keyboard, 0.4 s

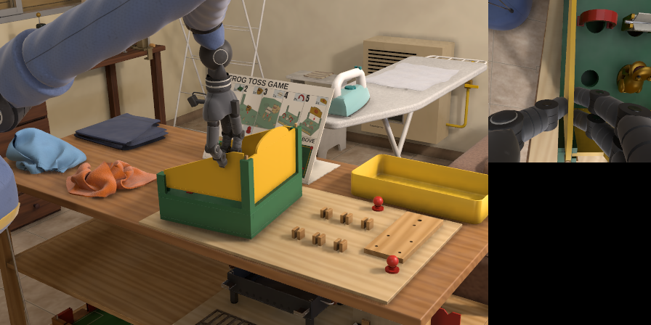R -70 587 1590, 3 100 7, 49 -7 87, 0, tips 0 -12 176, 15 10 178, -15 10 178. Base. Camera 807, -1 35 94, 100 4 0

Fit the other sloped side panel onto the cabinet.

> a1 f10 s1
